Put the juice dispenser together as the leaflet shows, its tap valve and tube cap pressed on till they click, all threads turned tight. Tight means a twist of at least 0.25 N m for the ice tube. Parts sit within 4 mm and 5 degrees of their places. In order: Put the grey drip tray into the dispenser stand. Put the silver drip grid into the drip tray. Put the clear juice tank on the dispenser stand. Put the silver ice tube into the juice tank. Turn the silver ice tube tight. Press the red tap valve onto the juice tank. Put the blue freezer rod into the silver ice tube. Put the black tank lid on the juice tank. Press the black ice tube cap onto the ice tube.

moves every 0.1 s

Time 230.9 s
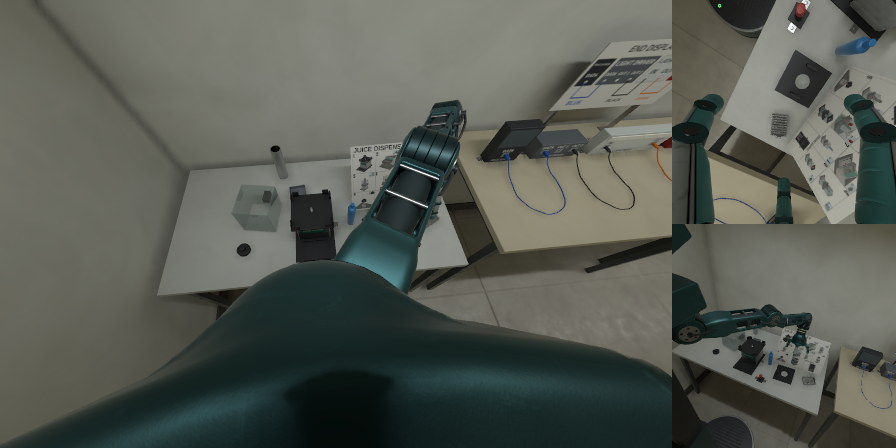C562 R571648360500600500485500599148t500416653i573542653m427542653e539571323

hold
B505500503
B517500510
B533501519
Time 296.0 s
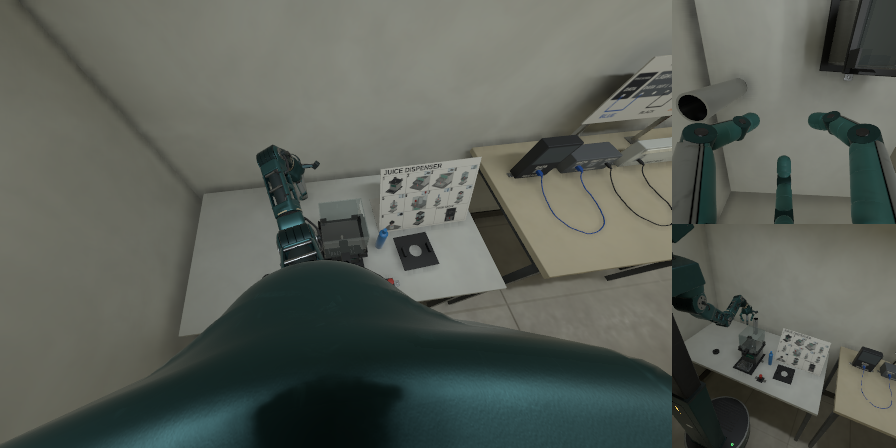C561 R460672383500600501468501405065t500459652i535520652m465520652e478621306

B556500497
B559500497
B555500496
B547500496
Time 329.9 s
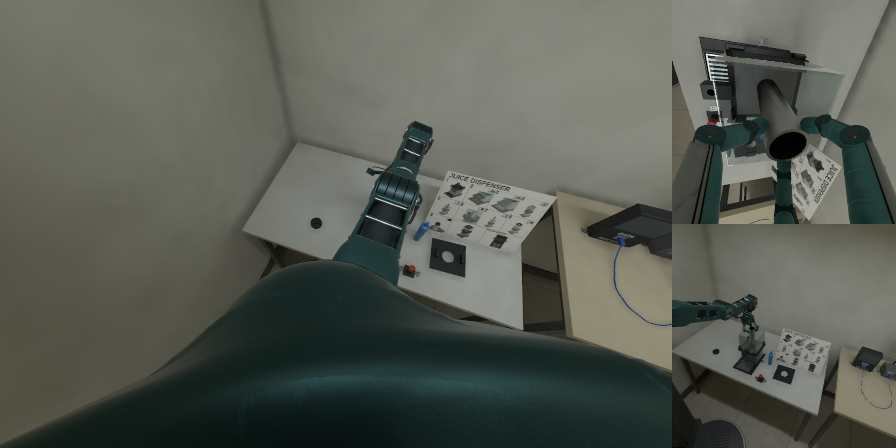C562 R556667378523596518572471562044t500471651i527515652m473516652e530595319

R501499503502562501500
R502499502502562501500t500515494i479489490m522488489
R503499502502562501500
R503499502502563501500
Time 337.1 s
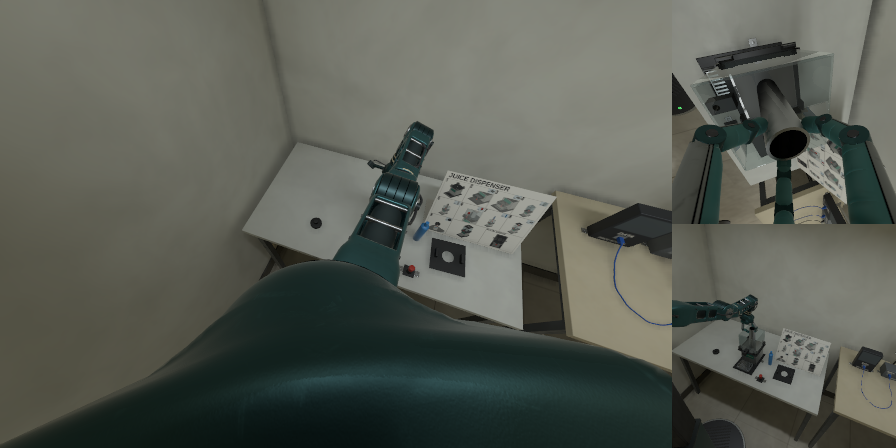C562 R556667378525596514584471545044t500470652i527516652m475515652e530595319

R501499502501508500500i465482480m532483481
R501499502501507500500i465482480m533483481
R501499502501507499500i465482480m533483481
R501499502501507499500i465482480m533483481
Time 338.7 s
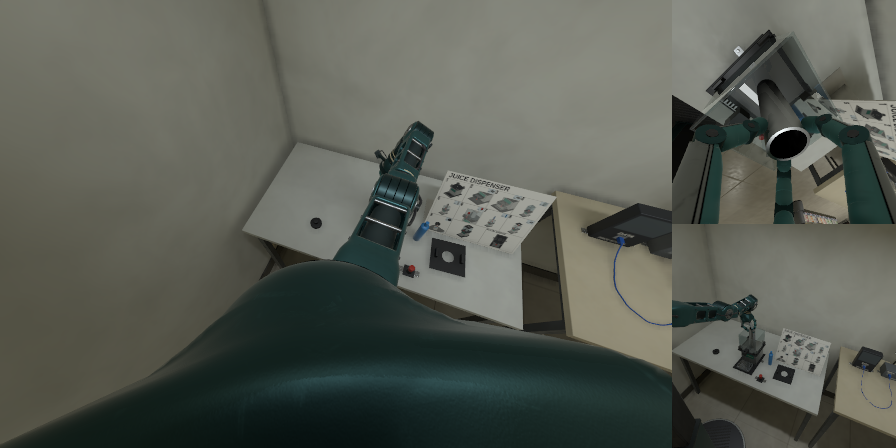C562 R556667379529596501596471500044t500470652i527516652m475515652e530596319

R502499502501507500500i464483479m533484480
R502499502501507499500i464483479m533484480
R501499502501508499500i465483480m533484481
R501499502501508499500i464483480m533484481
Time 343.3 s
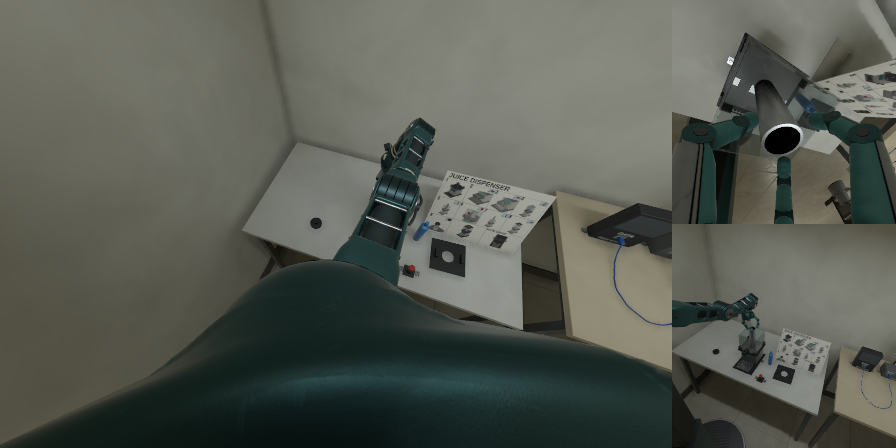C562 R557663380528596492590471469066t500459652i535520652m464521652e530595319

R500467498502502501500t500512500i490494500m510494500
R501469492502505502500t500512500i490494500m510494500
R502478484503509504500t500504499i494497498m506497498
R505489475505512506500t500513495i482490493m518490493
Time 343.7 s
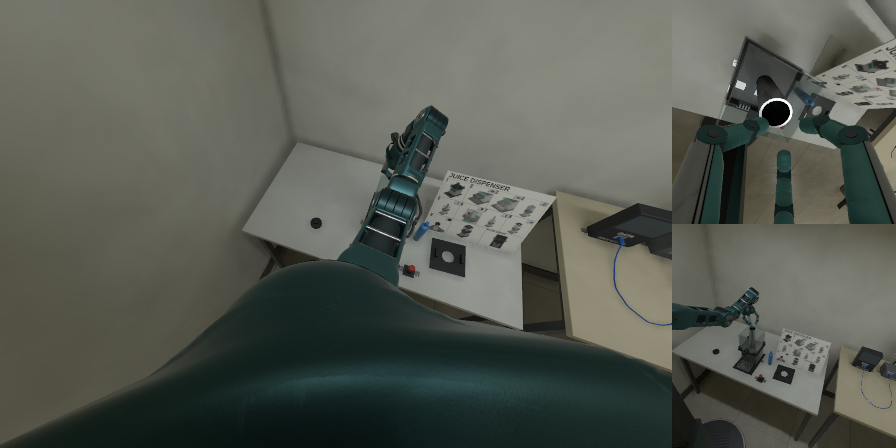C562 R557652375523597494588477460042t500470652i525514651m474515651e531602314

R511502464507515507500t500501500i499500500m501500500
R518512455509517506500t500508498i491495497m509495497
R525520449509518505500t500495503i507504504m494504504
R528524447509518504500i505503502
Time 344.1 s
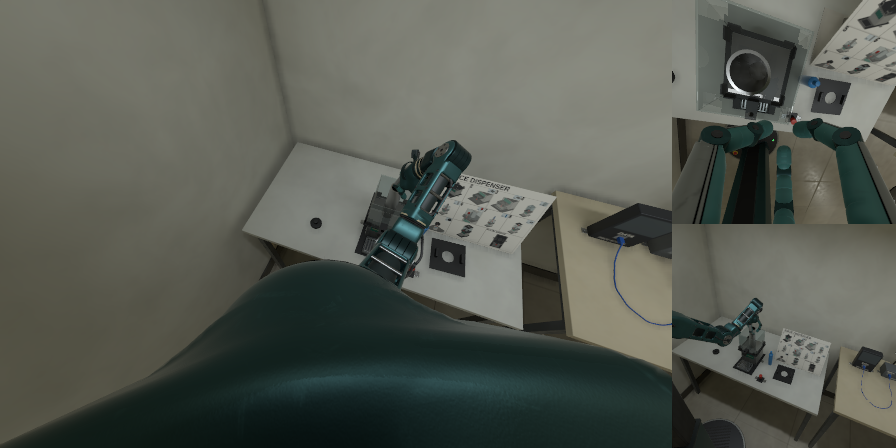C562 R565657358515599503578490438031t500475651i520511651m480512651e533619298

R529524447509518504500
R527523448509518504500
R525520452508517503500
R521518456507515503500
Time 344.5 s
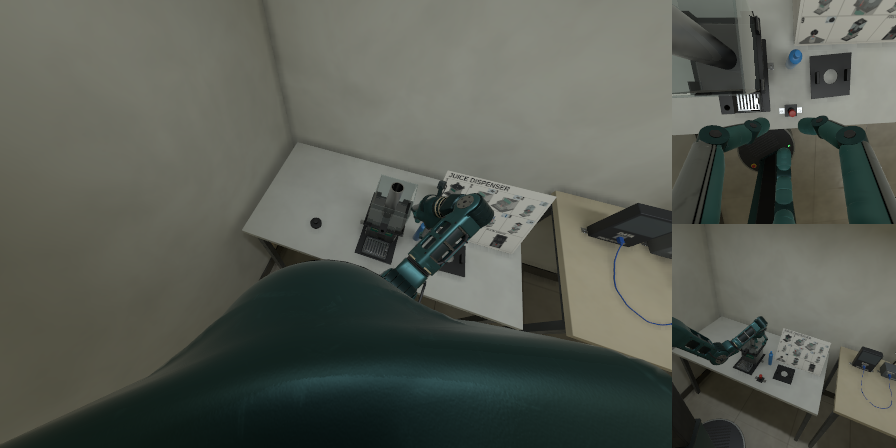C562 R576666337512599512560503420040t500472653i524514652m476514653e533631278

R518515463506512502500
R514513469505510501500
R511510477504508501500
R508507483503506501500
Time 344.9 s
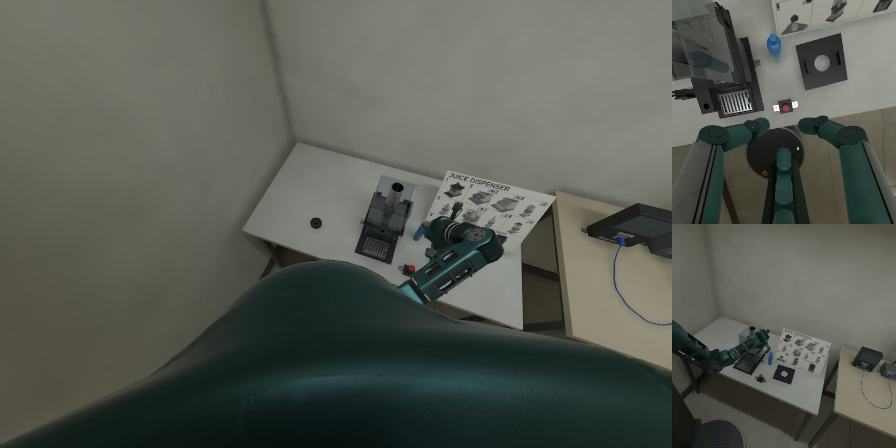C562 R581671326511598518549510413040t500472653i524514652m476514653e530636268

R504503491
R501501497500501500500
hold
R500500501
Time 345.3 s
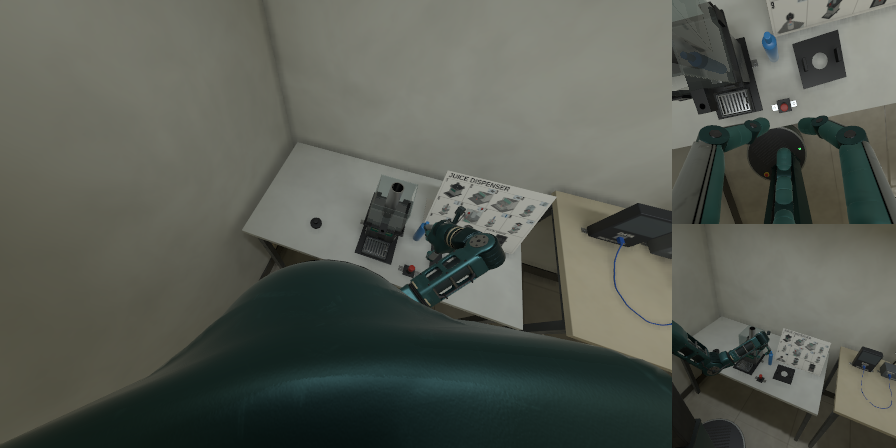C562 R582671324511598518547511413040t500472653i524514652m476514653e530637266

hold
hold
R500501500
R500505500e500505500
R500511500e500511500
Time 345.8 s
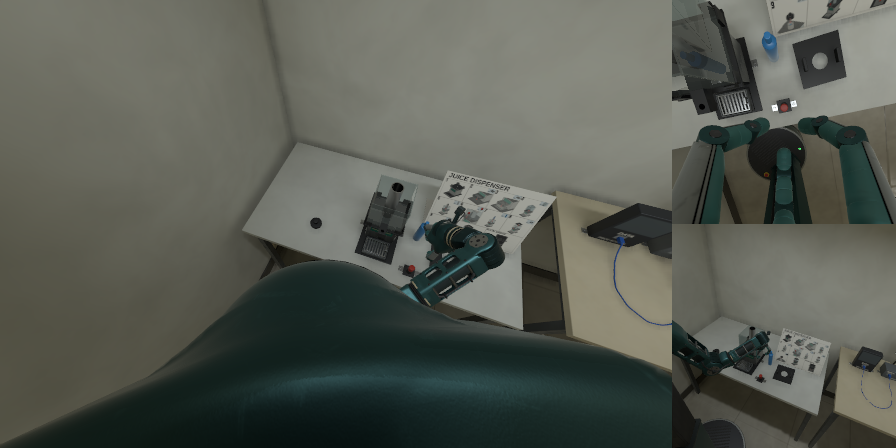C562 R582672324511598518547511413040t500472653i524514652m476514653e530637266

R500517500e500518500
R500521500e500521500
R500526500e499523500
R500527500e499523499
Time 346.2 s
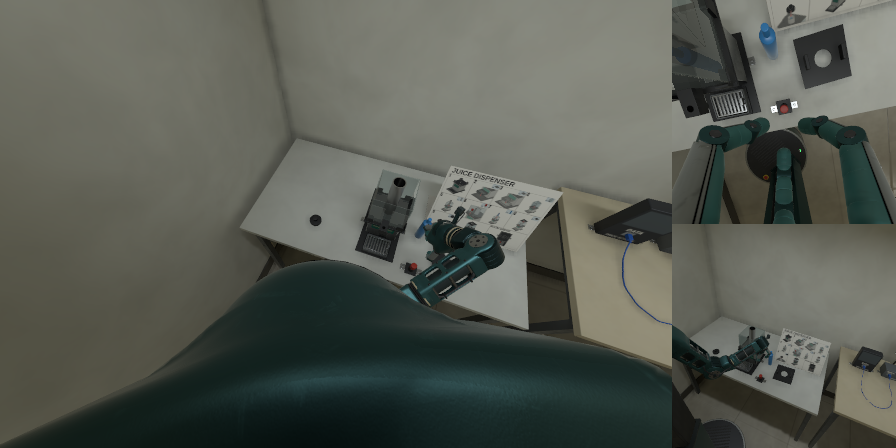C562 R582672324511598518547511413040t500472653i524514652m476514653e529637266

R500526500e499523499
R500523500e499523500
R500522500e500523500
R500522500e500523500
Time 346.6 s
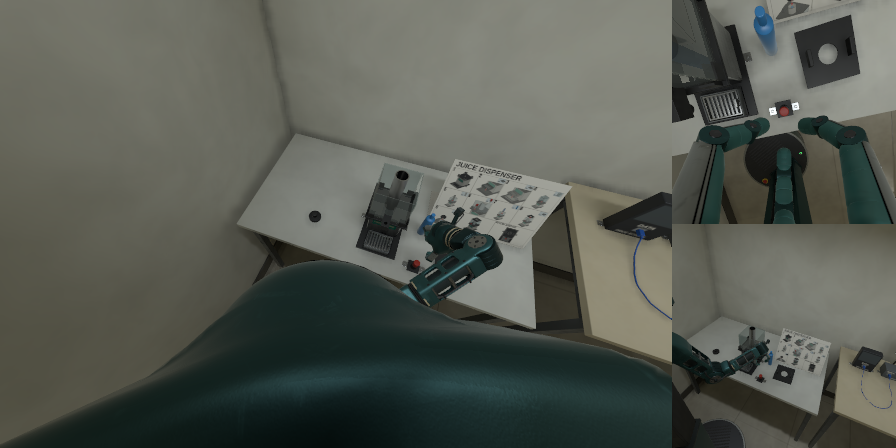C562 R582673324511598518547511413040t500472653i524514652m476514653e529637266

R500523500e500523500
R500523500e499523500
R500521500e500522500
R499521500e500522500
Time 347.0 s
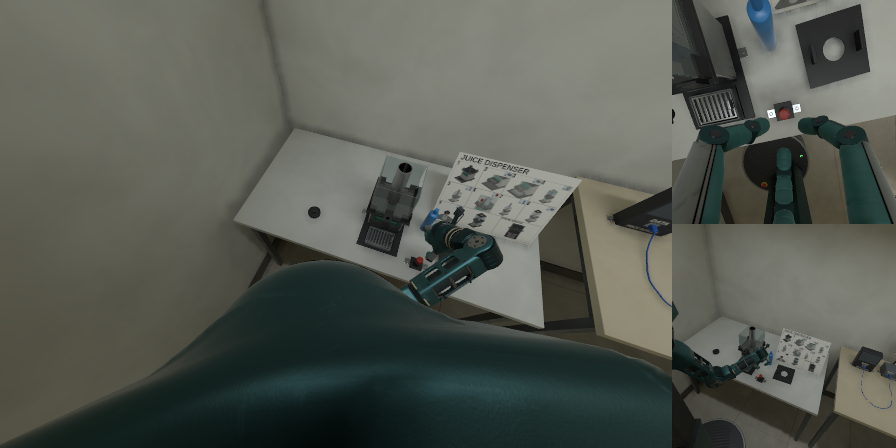C562 R582673324511598518547511413040t500472653i524514652m476514653e529637266

R500521500e500522500
R500522500e500522500
R500522500e500522500
R500522500e500522500
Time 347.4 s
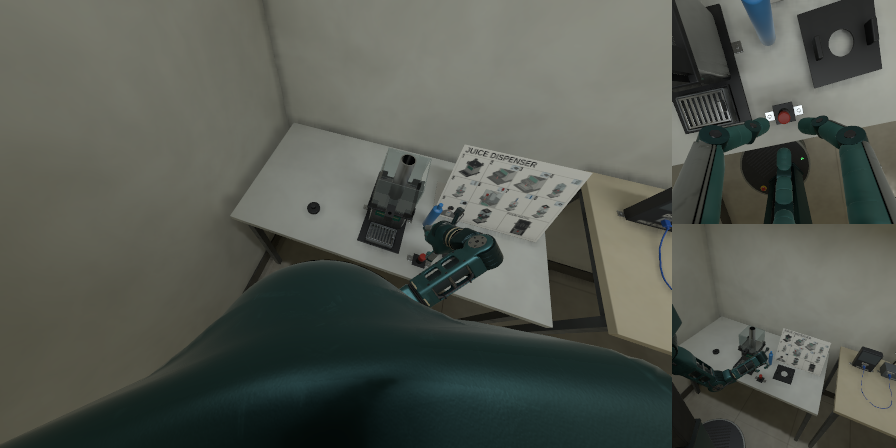C562 R582673324511598518547511413040t500472653i524514652m476514653e529637266

R500522500e499522500
R500521500e500522500
R500520500e500522500
R500517500e501522500
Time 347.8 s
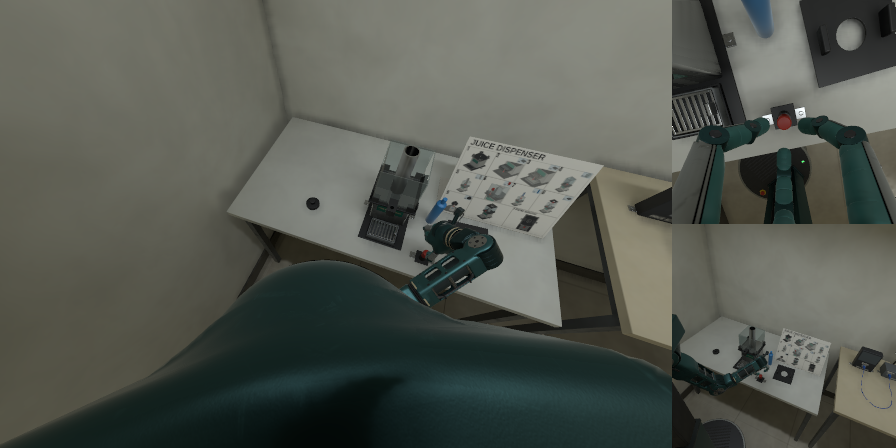C562 R582673324511598518547511413040t500472653i524514652m476514653e529637266

R500512500e501518501
R500507500e500510500
R500502500
hold
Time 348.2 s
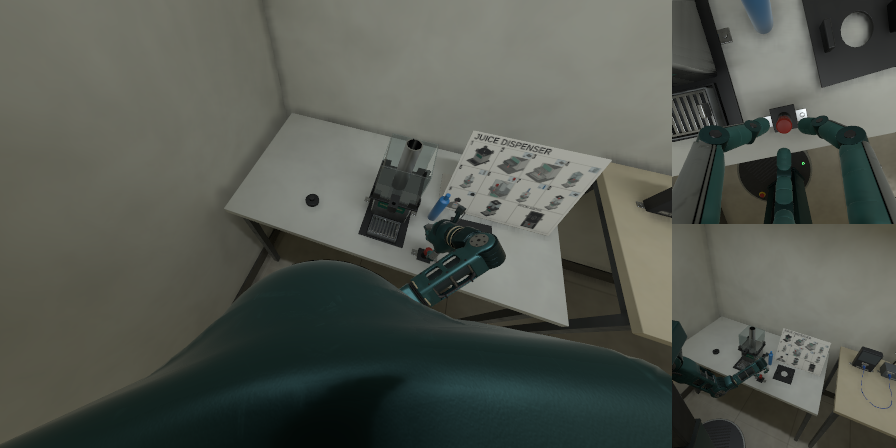C562 R582671324511598518547511413040t500472653i524514652m476514653e530637266

hold
hold
R500509500
R500518500
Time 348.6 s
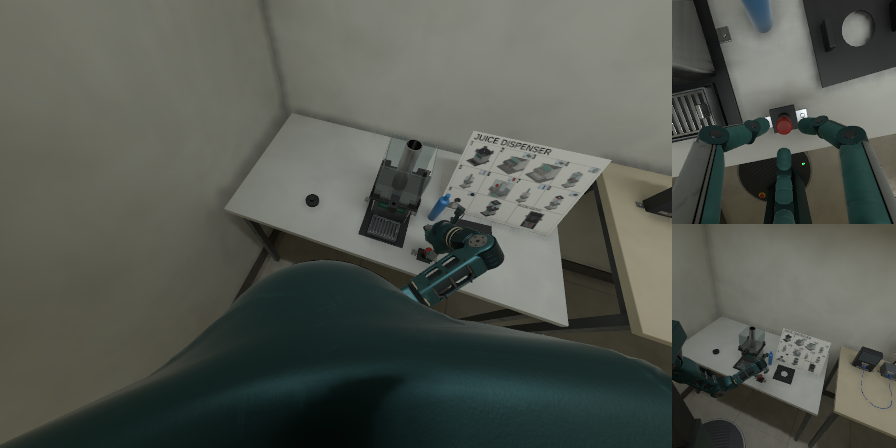C562 R582674324511598518547511413040t500472653i524514652m476514653e529637266

R500523500499500500500
R500522500
R500520500
R500515500
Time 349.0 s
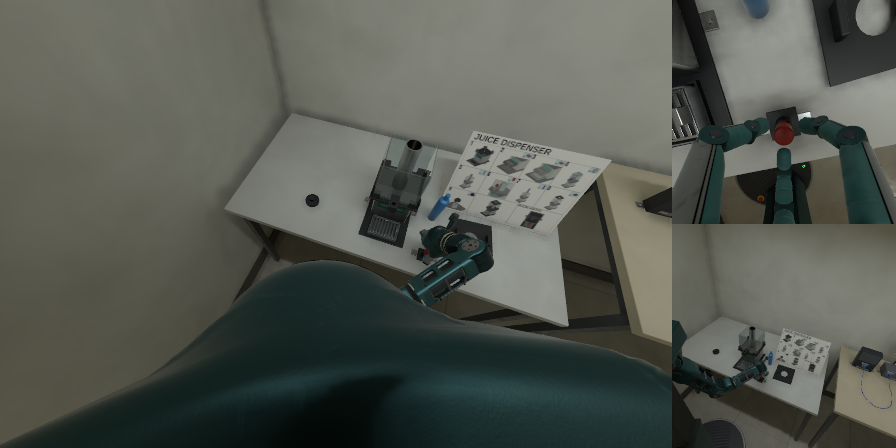C562 R582682324511598517547510412040t500472653i524514652m476514653e528637266

R500508500
hold
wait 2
R500501500t500506500i496498501m506497500
Rt500512500i491495501m510494500
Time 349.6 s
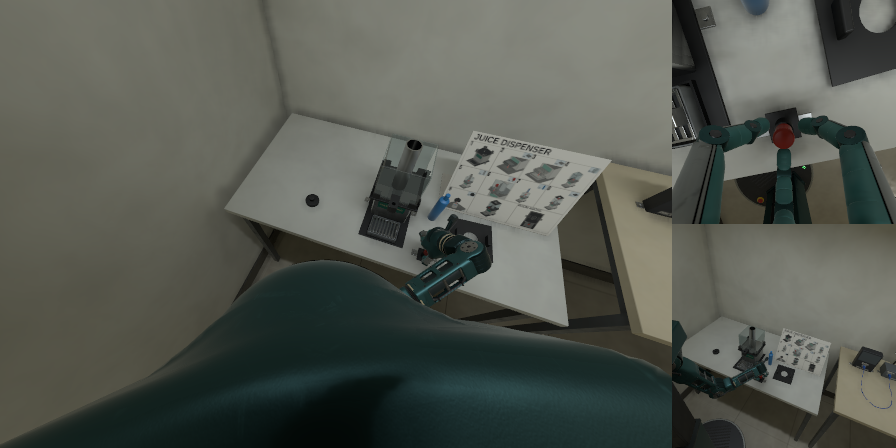C562 R582684324511598517547510412038t500473653i524514652m476514653e528638265

R500502500t500512500i490494500m511493500
Rt500512499i488493499m510494499
Rt500507496i491495495m510494494
Rt500516490i479488486m522487485
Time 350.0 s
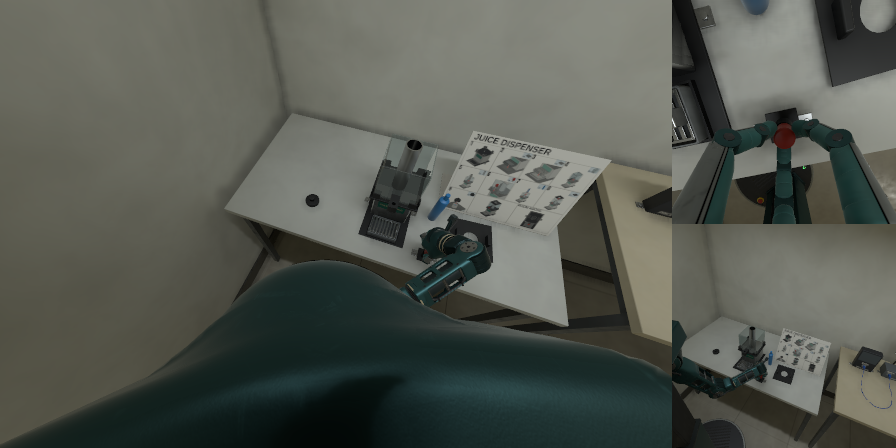C562 R582684325511598517547510412021t500482654i517510654m483510654e528638265

R500502500t500526482i468482473m533481472
Rt500521487i474485481m528484479
Rt500519490i476486484m526485482
hold
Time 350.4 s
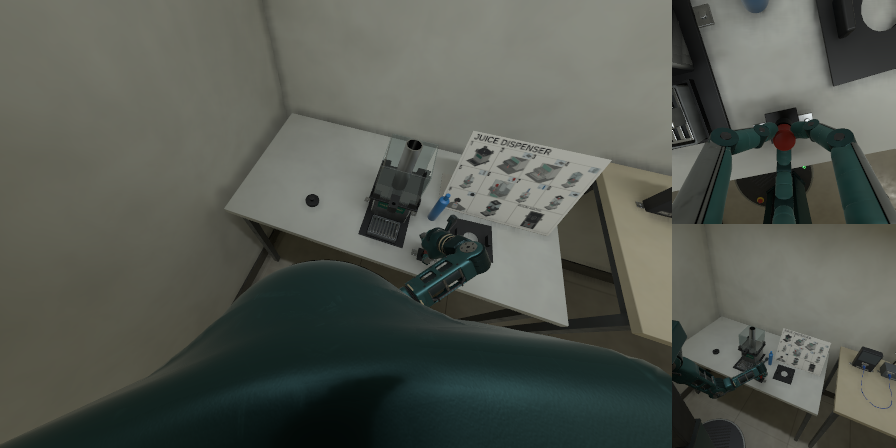C562 R582684324511598517547510412019t500483651i515509652m484509652e528638265

hold
R500488501
R499475502
R495463505500499500500
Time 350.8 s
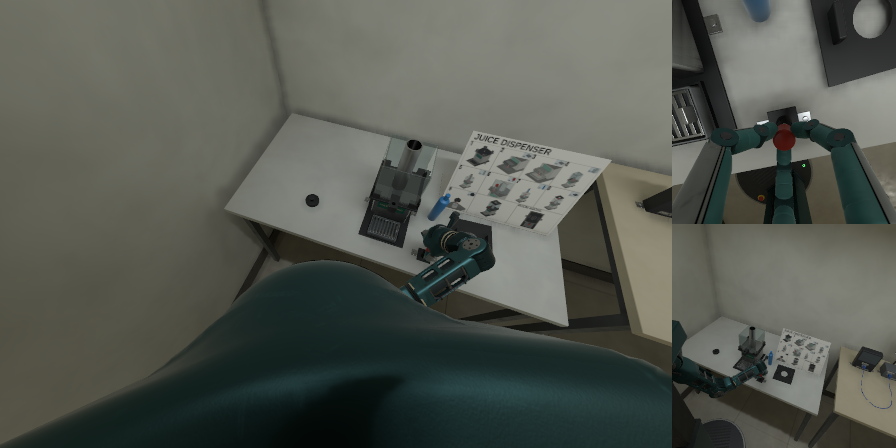C562 R582678325511598517547510412019t500483651i515509652m484509652e528637266

R490456509500497500500t500522488i473485481m529483479
R483451515500496501500t500525486i470483478m532481475
R477448521500494501500t500527483i468481474m535479471
R472449523500494501500m535479471
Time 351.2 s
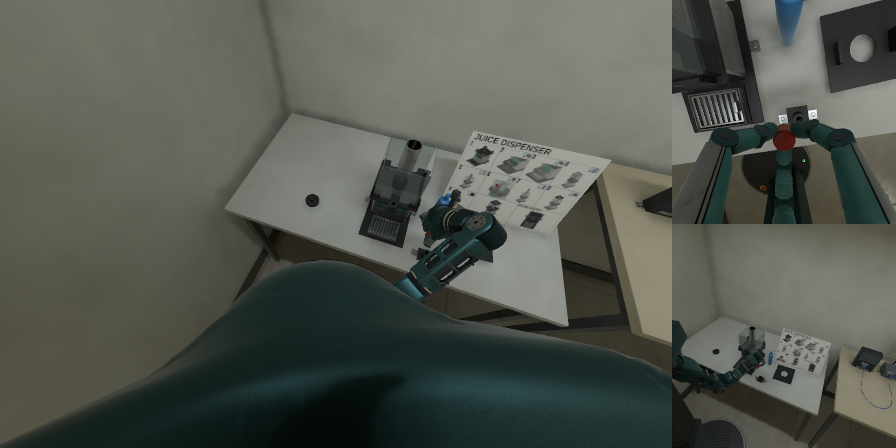C562 R574658331510598518553510416019t500483651i515509651m484509652e531635271

R470450525501494501500m534479471
R467457528501495501500m535479471
R464465531501495500500
R463474531502496500500
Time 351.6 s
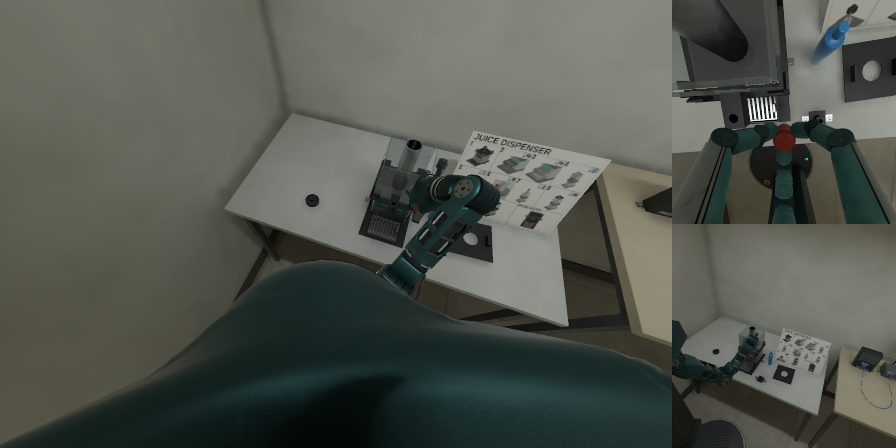C562 R560641343508598520559512420019t500483651i515509651m484509652e532631281

R466480528502497500500t500521488i473485481m529482478
R470484523500496500500t500518490i477487485m526484482
R475488517498496500500m526484482
R483498511498497500500m526484482
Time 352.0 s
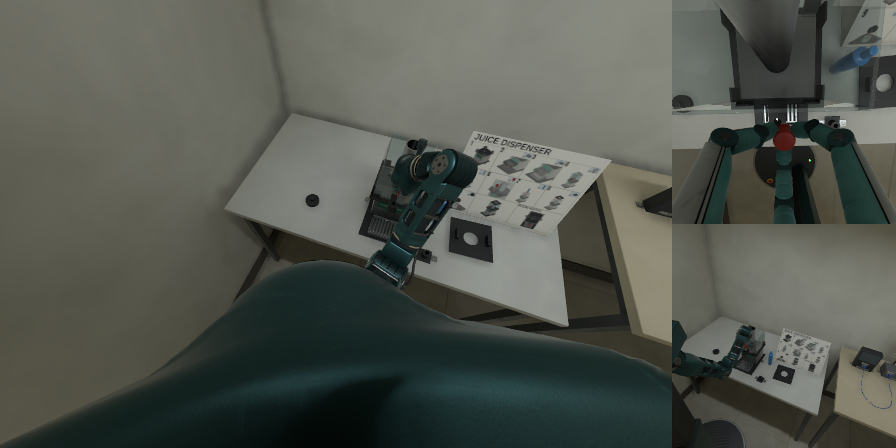C562 R549635352508598520563511423019t500483651i515509652m484509652e529628289

R490506506499498500500
R495507502m526484482
Rm526484482
Rm526484481
Rm526483481
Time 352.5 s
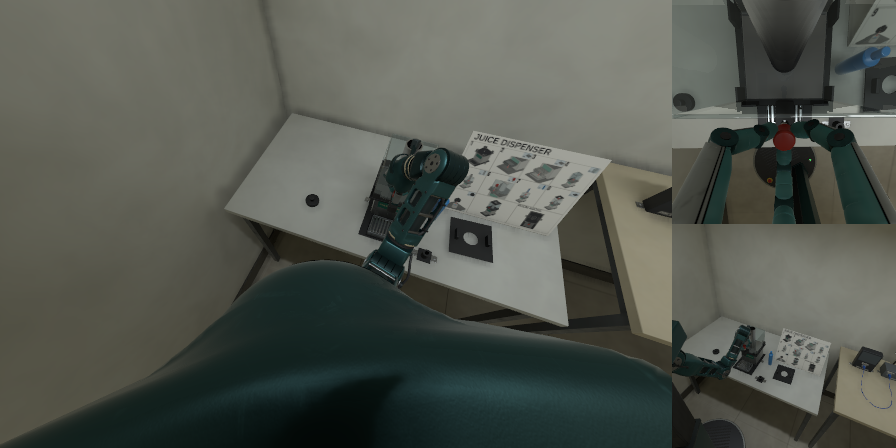C562 R547637353507598519564510424019t500483651i515509652m484509652e527629289

R500501500m526483481
R501503500498500501500i477487485m526483481
R501504500496500502500m526483481
R502505501495500503500m526483481
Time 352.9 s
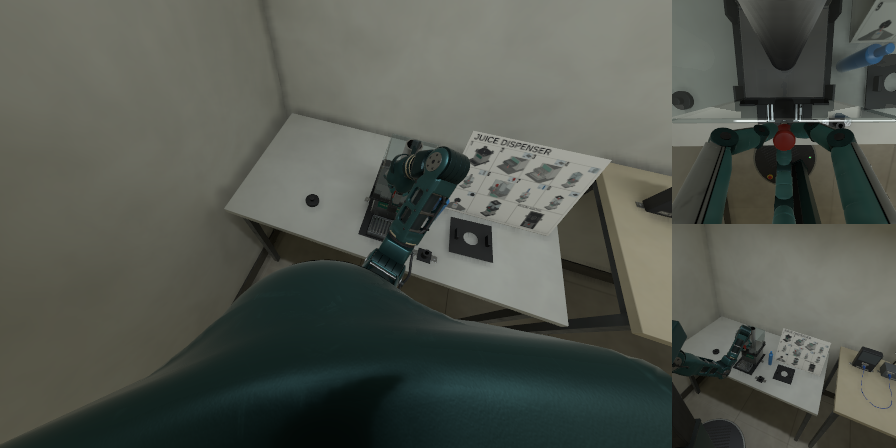C562 R547638353506599516564509423019t500483651i515509652m484509652e527628290

R501506501496500503500m526483481
R501506501m526483481
R500506500m526483481
R500506499i477487485m526483481
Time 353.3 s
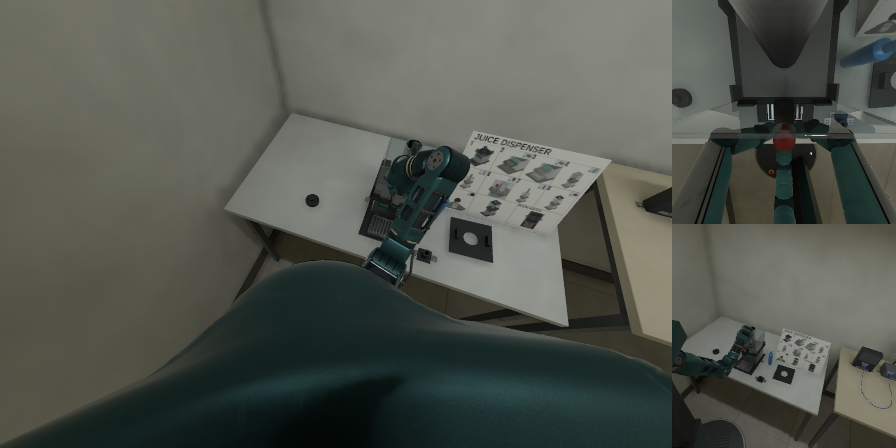C562 R547641353503599513563508423019t500483651i515509652m484509652e528627290

R500506499i477487485m526483481
R500506500i477487485m526483481
R500506500i477487485m526483481
R499506500i477487485m526483481
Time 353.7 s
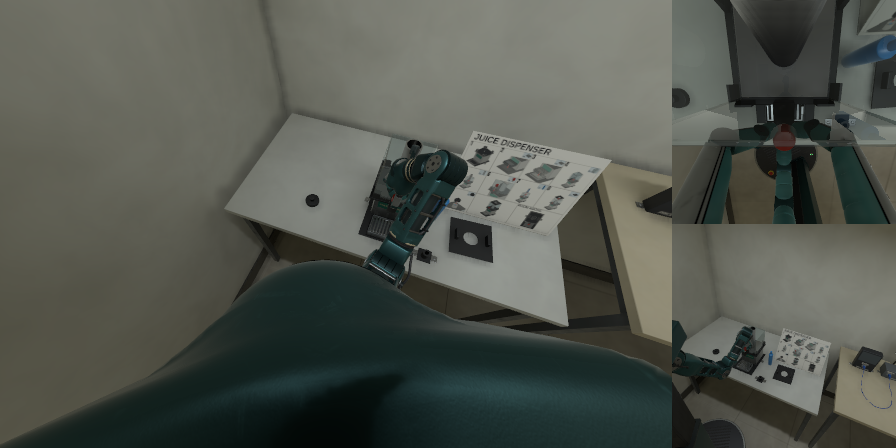C562 R547643353504599513563508423019t500483651i515509651m484509652e527628289

R500507500t499521489i474486483m528481479
R500508501t499524486i471484479m531480474
R500509501t499526484i468482475m534478470
R500508501i468482475m534478470
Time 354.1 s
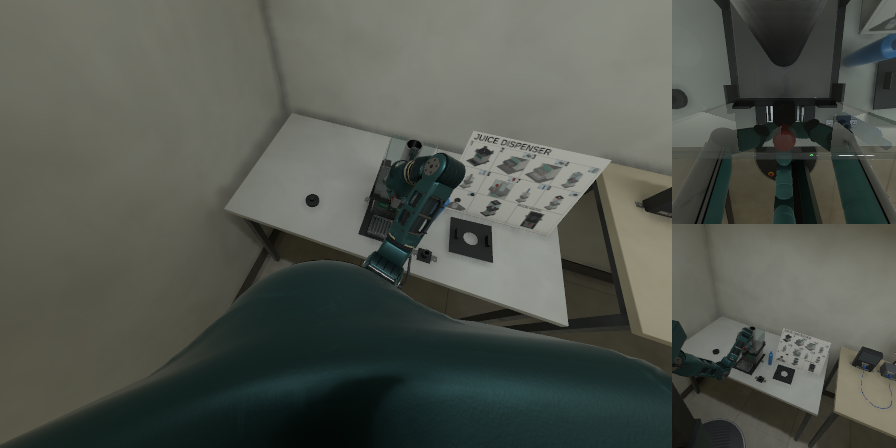C562 R547645353504599514563508423019t500483651i515509651m484509652e526629288

R500509500t499526484i468482475m534478471
R500511500t499526484m534478471
R500512500t499526484m534478471
R500514501t499526484i468482476m534478471
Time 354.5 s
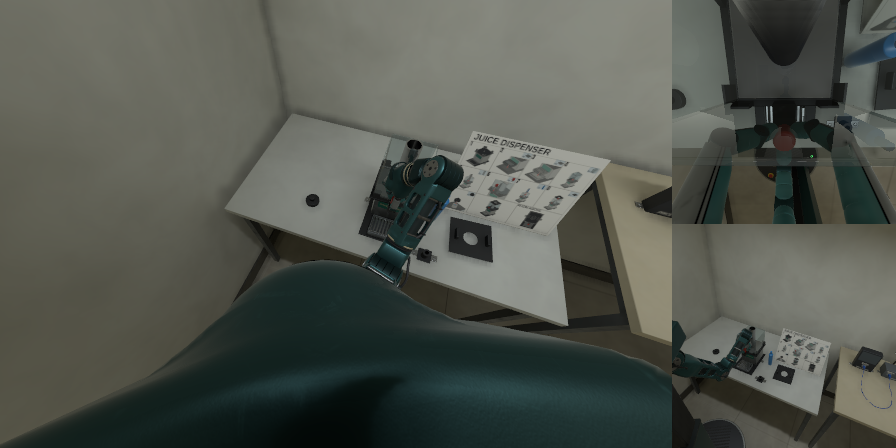C562 R547647353504599514563509423018t500483651i515509651m484509651e526630288

R500512501t499526484i468483476m534478471
R500506500i467481474m534480473
R500504500
R501501500
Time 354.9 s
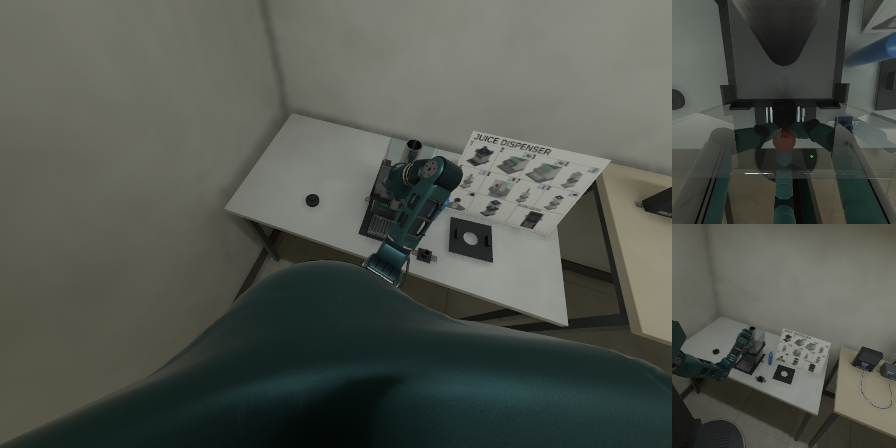C562 R547647353504599514563508423018t500483651i515509651m484509651e526630288

hold
R500501500
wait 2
Rt500519490i476486484m526485483
R500502500t500506497i492495496m508495496
Rt500499500i500500501m499500500
R500501500t500499500i501500500
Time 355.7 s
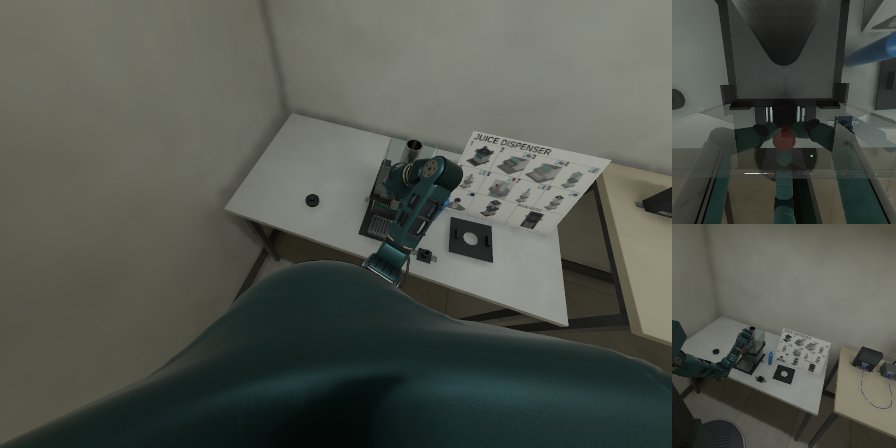C562 R547647353504599514563508423022t500481651i517510652m483510652e526630288

Rt500499500i501501500m499501500
R500500500t500498500i501501500m499501500
R500497500t500494500i505503500m495503500
R500494500t500492500i506504500m494504500
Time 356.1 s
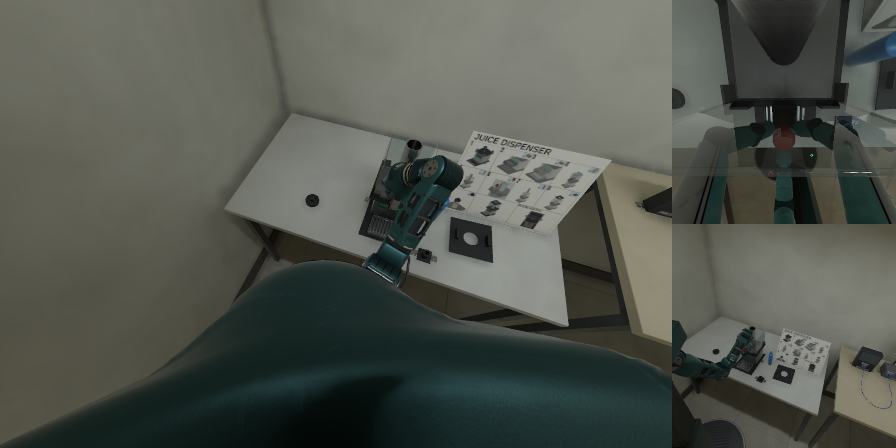C562 R547646353504599513563508423029t500477651i520511652m480512652e526630287

Rt500495501m495503500
R500498500
hold
hold
R500488500t500502500i499499500m502499500
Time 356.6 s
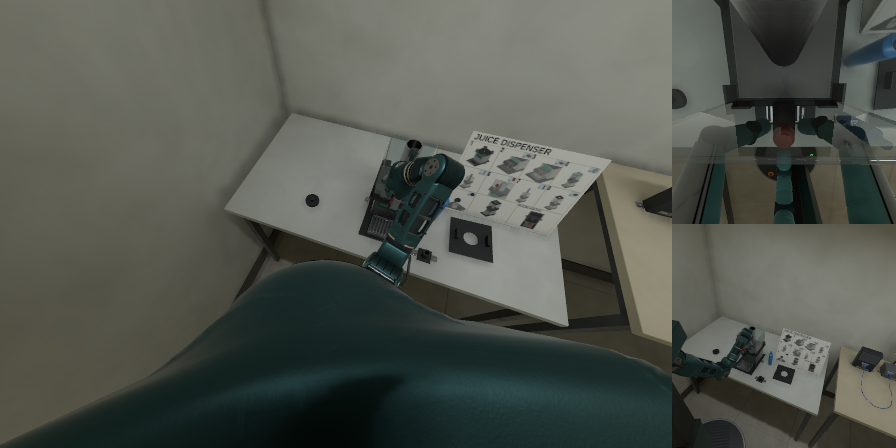C562 R547646353504599513563508423038t500473652i524514652m476514652e526629288

R498476498501502500500t500503500i497498500m504498500
R494469492504509498500t500503500
R489470485507516497500t500503499i497498499m503498499
R485472479511522498500t500509497i490494496m510494496
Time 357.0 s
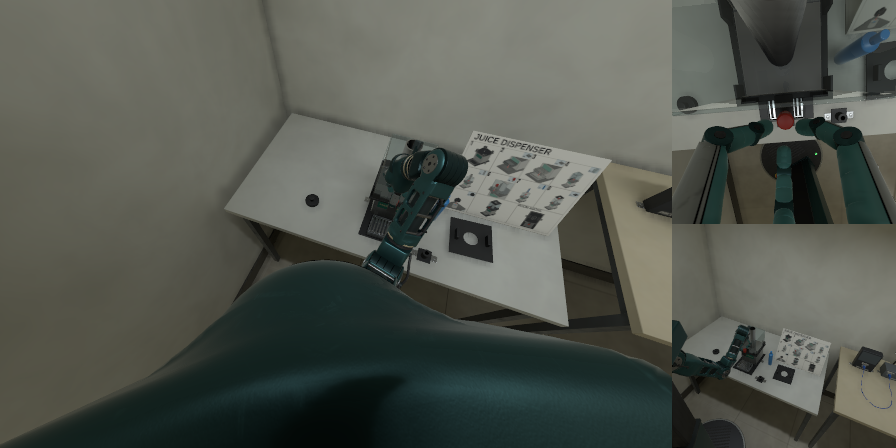C562 R545635350508598518554511417031t500477652i521512652m480512652e525629288

R484473477513526500500t500501500i499500500m501499500
R488473481514527503500t500504499i495497498m506497498
R496473490514527505500t500495502i504502503m495503503
R514475509509525507500i503502502m496502502
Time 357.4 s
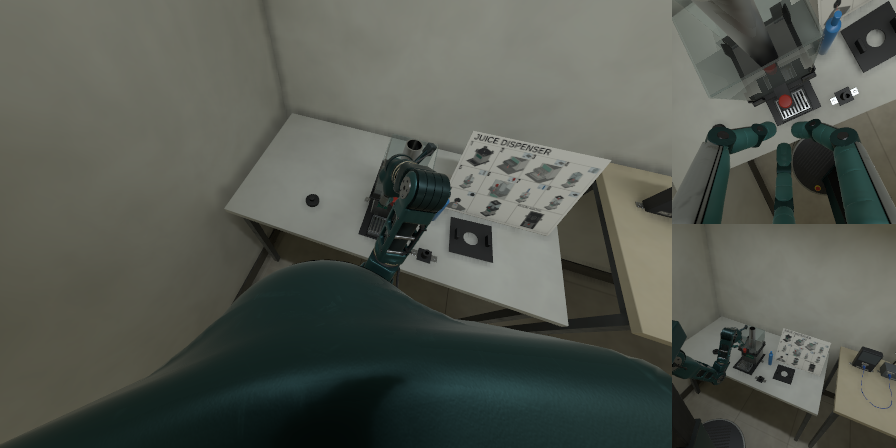C562 R541623343514593533520530407021t500481651i516509650m484509651e521634283

R532478526504523509500
R546481536498519510500
R553485535494515509500
R558488527493512508500
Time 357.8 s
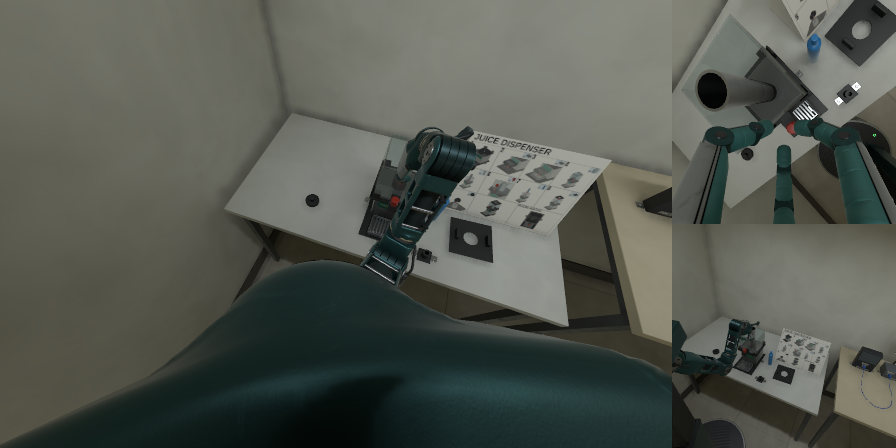C562 R557615355510595529489530405029t500477652i520511652m480511653e530623295

R561493518492511507500
R559504512491509507500
R555517510490507507500
R546532511490504505500
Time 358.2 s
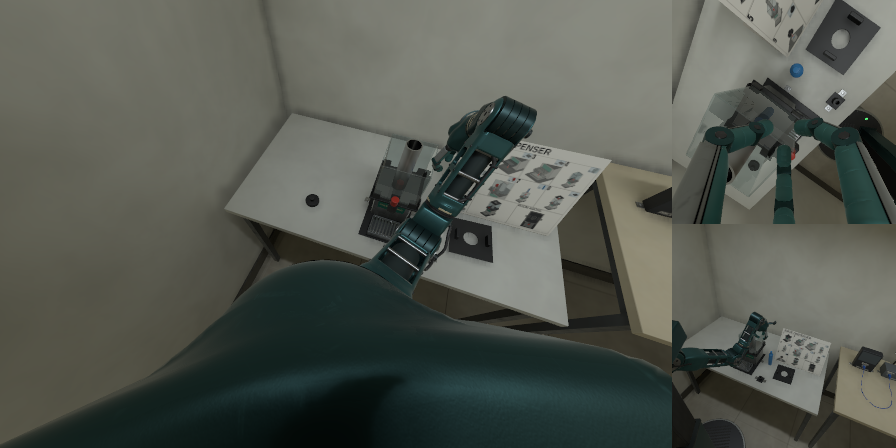C562 R580617361502599515474515405030t500477652i520511652m480511653e544609301

R538541511491503503500
R530545509492502501500
R524544506494501500500
R517540504496500499500
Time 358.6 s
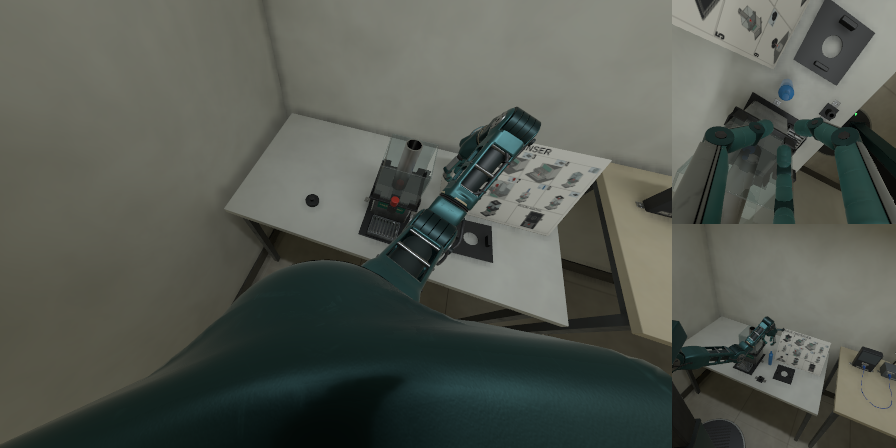C562 R593633364499600503470502405030t500477653i520511652m480511653e548604302

R513535501497499499500
R508527500
R504520500
R501512500500500499500
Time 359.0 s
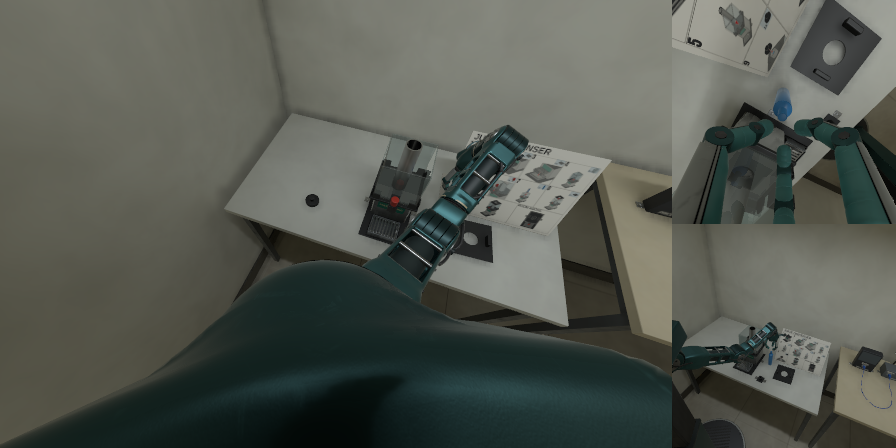C562 R597645365499600500471500404030t500477653i520511652m480511653e548603301

hold
hold
hold
R500512501
